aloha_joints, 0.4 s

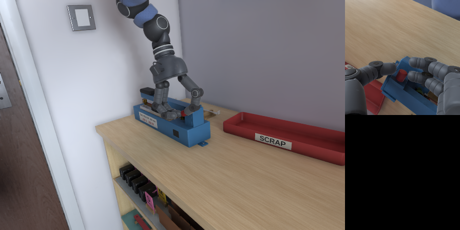R joints 134 10 -128 112 -72 32 66, 661 -87 101, -2 -34 -94, -36 88 -31, 22, tips 0 -23 159, 15 21 160, -15 21 160. Torso joints 458. Camera 263 -570 339, 56 75 -35, 77 -62 -10
[2.335, 0.180, -2.227, 1.958, -1.251, 0.559, 1.144, 0.14, 0.000, -0.023, 0.159, 0.015, 0.021, 0.160, -0.015, 0.021, 0.160, 0.458]

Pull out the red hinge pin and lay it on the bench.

[2.333, 0.179, -2.231, 1.947, -1.253, 0.556, 1.133, 0.14, 0.000, -0.023, 0.159, 0.015, 0.021, 0.160, -0.015, 0.021, 0.160, 0.458]
